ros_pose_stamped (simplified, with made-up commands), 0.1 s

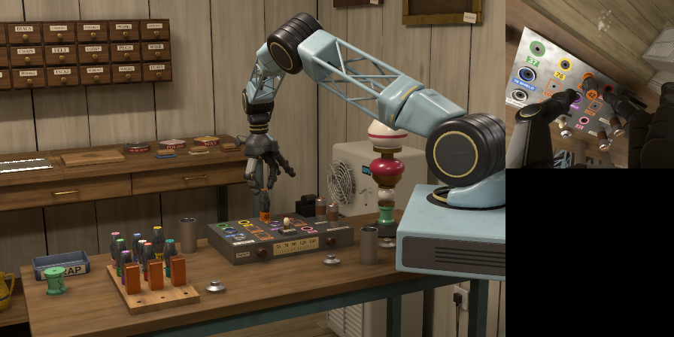R 693 -577 175, -3 -7 -100, -33 -94 8, 46, tips 0 -36 176, 30 122 160, 0 34 178, -30 122 160. Base. Camera 44 1346 669, 33 -92 -21, -94 -33 -3
pose: {position: {x: 0.6926, y: -0.5769, z: 0.1752}, orientation: {x: 0.985, y: -0.167, z: -0.008, w: 0.037}}
gripper: {position: 0.0462}
thumb: {thumb_x: 0.0000, thumb_y: -0.0357, thumb_z: 0.1756}
index: {index_x: 0.0303, index_y: 0.1215, index_z: 0.1596}
middle: {middle_x: 0.0000, middle_y: 0.0338, middle_z: 0.1780}
ring: {ring_x: -0.0303, ring_y: 0.1219, ring_z: 0.1595}
base: {forward: 0.0000, left: 0.0000, turn_left: 0.000}

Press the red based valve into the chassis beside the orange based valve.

pose: {position: {x: 0.7030, y: -0.5463, z: 0.2030}, orientation: {x: 0.987, y: -0.158, z: -0.008, w: 0.037}}
gripper: {position: 0.0520}
thumb: {thumb_x: 0.0000, thumb_y: -0.0391, thumb_z: 0.1754}
index: {index_x: 0.0303, index_y: 0.1244, index_z: 0.1570}
middle: {middle_x: 0.0000, middle_y: 0.0363, middle_z: 0.1779}
ring: {ring_x: -0.0303, ring_y: 0.1241, ring_z: 0.1572}
